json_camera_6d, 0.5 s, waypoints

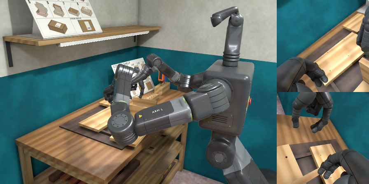R -16 24 1334, -1 96 29, -99 4 -16, 38, tips 15 20 124, 23 73 125, 6 73 126, -10 40 67, -21 39 59. L -111 57 1220, 10 89 45, 74 23 -63, 38, tips 15 -20 124, 23 -73 125, 6 -73 125, -10 -40 66, -21 -39 60. Base. Camera 689, 3 -94 -34
{"right": {"position": [-0.016, 0.024, 1.334], "rotation": [0.167, 0.283, -0.945, -0.986, 0.043, -0.161], "gripper": 0.038, "thumb": [0.015, 0.020, 0.124], "index": [0.023, 0.073, 0.125], "middle": [0.006, 0.073, 0.126], "ring": [-0.010, 0.040, 0.067], "little": [-0.021, 0.039, 0.059]}, "left": {"position": [-0.111, 0.057, 1.220], "rotation": [0.664, -0.395, 0.634, 0.740, 0.233, -0.630], "gripper": 0.038, "thumb": [0.015, -0.020, 0.124], "index": [0.023, -0.073, 0.125], "middle": [0.006, -0.073, 0.125], "ring": [-0.010, -0.040, 0.066], "little": [-0.021, -0.039, 0.060]}, "base": [0.000, 0.000, 0.000]}

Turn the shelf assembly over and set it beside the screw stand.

{"right": {"position": [-0.036, 0.012, 1.351], "rotation": [-0.211, 0.258, -0.943, -0.977, -0.059, 0.203], "gripper": 0.038, "thumb": [0.015, 0.020, 0.124], "index": [0.023, 0.074, 0.125], "middle": [0.006, 0.073, 0.126], "ring": [-0.010, 0.040, 0.067], "little": [-0.021, 0.039, 0.060]}, "left": {"position": [-0.132, 0.092, 1.211], "rotation": [0.389, -0.484, 0.784, 0.892, -0.016, -0.452], "gripper": 0.038, "thumb": [0.015, -0.019, 0.125], "index": [0.024, -0.073, 0.125], "middle": [0.006, -0.074, 0.125], "ring": [-0.010, -0.040, 0.066], "little": [-0.022, -0.038, 0.061]}, "base": [0.000, 0.000, 0.000]}
